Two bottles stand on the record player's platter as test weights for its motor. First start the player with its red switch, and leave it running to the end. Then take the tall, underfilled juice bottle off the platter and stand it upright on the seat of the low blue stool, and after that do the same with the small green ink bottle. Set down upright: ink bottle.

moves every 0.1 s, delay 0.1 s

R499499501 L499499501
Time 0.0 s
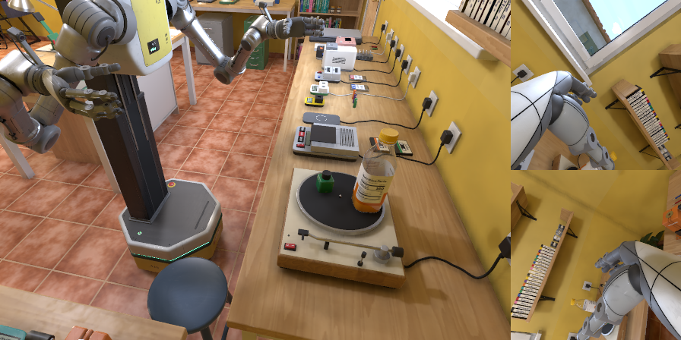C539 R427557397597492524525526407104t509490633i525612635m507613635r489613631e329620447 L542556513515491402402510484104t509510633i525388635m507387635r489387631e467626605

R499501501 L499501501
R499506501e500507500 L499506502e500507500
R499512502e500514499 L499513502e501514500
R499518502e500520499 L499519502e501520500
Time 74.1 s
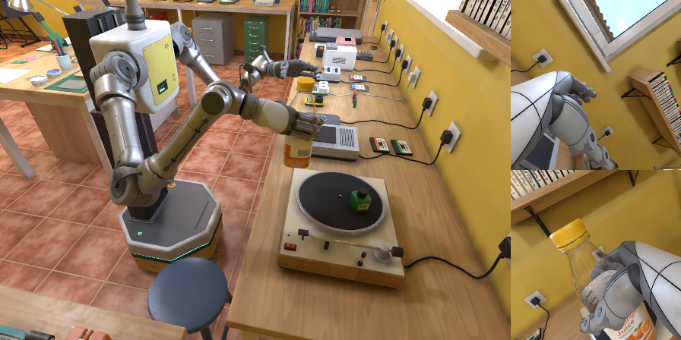C539 R537590416579543543551492414062t511502634i525582635m507579635r489587631e421628394 L542594513515491402402510484104t509510633i525388635m507387635r489387631e467664605

Rt489514500
Rt489514500
Rt489514500
Rt489514500
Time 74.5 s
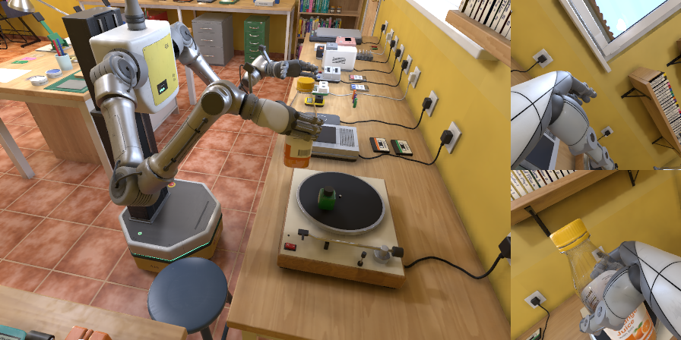C539 R537590416579543543551492414062t511502634i525582635m507579635r489587631e421628394 L542594513515491402402510484104t509510633i525388635m507387635r489387631e467664605

Rt489514500
Rt489514500
Rt489514500
Rt489514500
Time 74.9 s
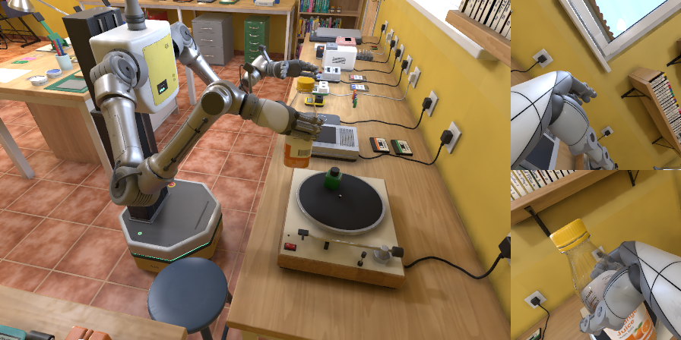C539 R537590416579543543551492414062t511502634i525582635m507579635r489587631e421628394 L542594513515491402402510484104t509510633i525388635m507387635r489387631e467664605

Rt489514500
Rt489514500
Rt489514500
Rt489514500
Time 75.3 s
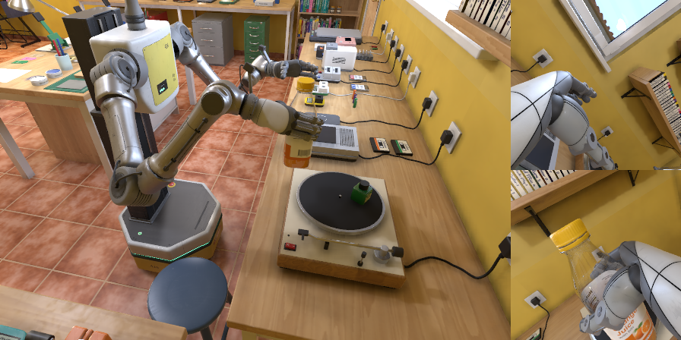C539 R537590416579543543551492414062t511502634i525582635m507579635r489587631e421628394 L542594513515491402402510484104t509510633i525388635m507387635r489387631e467664605

Rt489514500
Rt489514499
Rt489514499i500495499
Rt489514500
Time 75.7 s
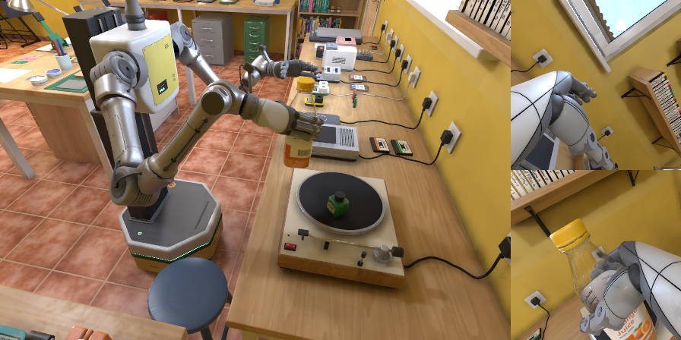C539 R537590416579543543551492414061t511503633i525582635m507579635r489587631e421628394 L542594513515491402402510484104t509510633i525388635m507387635r489387631e467664605

Rt489513500
Rt489513500i500496500
Rt489514500
Rt489514500
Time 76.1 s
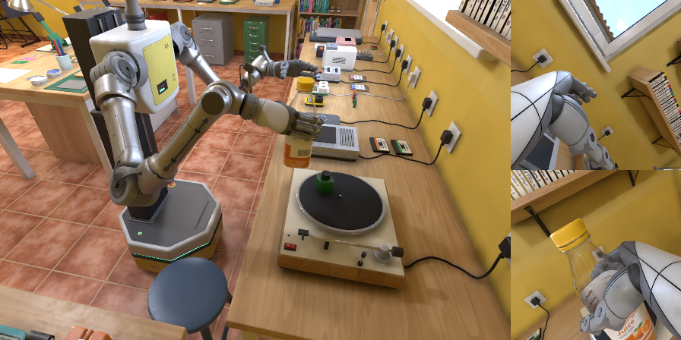C539 R537590416579543543551492414061t511503634i525582635m507579635r489587631e421628394 L542594513515491402402510484104t509510633i525388635m507387635r489387631e467664605

Rt489514500
Rt489514500
Rt489514500
Rt489514500
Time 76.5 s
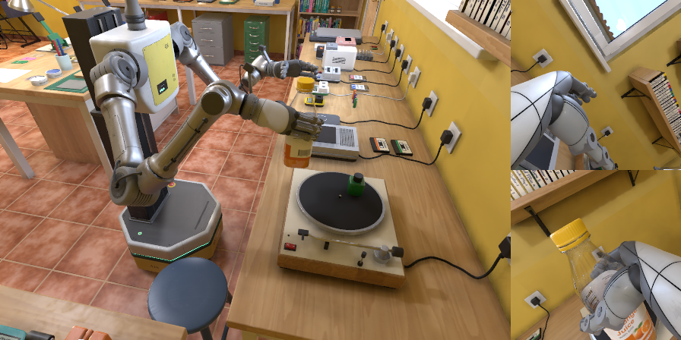C539 R537590416579543543551492414061t511503634i525582635m507579635r489587631e421628394 L542594513515491402402510484104t509510633i525388635m507387635r489387631e467664605

Rt489514500
Rt489514500
Rt489514500
Rt489514500
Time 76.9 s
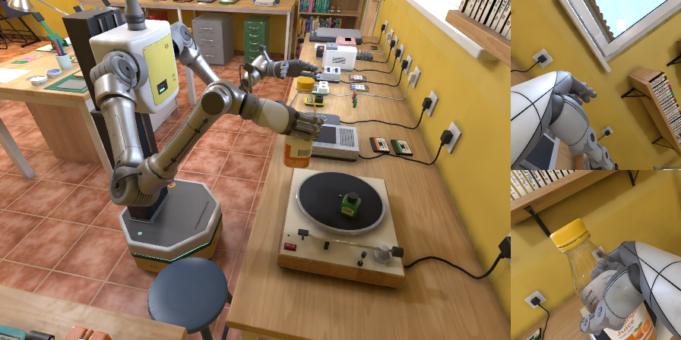C539 R537590416579543543551492414062t511503634i525582635m507579635r489587631e421628394 L542594513515491402402510484104t509510633i525388635m507387635r489387631e467664605

Rt489514500
Rt489514500
Rt489514500
Rt489514500
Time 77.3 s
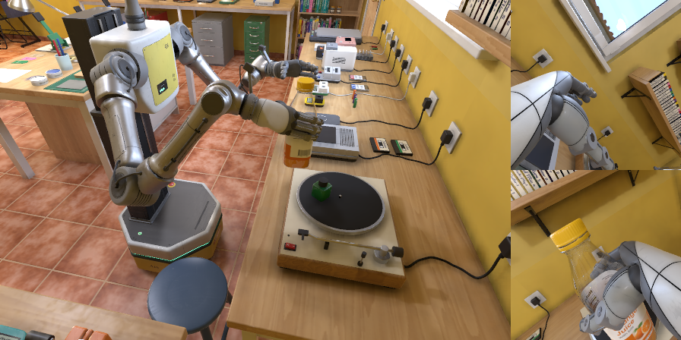C539 R537590416579543543551492414062t511502634i525582635m507579635r489587631e421628394 L542594513515491402402510484104t509510633i525388635m507387635r489387631e467664605

Rt489514500
Rt489514500
Rt489514500
Rt489514500
